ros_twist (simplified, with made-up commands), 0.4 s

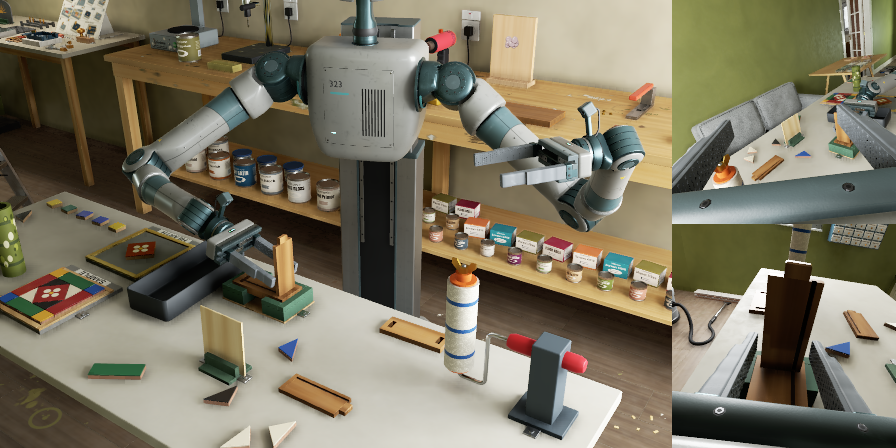R 599 -47 86, 32 91 -28, 94 -33 0, 64. L 578 389 359, 46 -89 -7, -89 -45 -8, 128. Base. Camera 1894 503 880, -86 -28 -44, -29 96 -3

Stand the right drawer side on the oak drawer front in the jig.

right_twist: {linear: {x: -0.003, y: -0.004, z: 0.011}, angular: {x: 0.00, y: 0.00, z: 0.00}}
right_gripper: {position: 0.083}
left_twist: {linear: {x: 0.000, y: 0.000, z: 0.000}, angular: {x: 0.00, y: 0.00, z: 0.00}}
left_gripper: {position: 0.128}
cmd_vel: {linear: {x: 0.000, y: 0.000}, angular: {z: 0.000}}
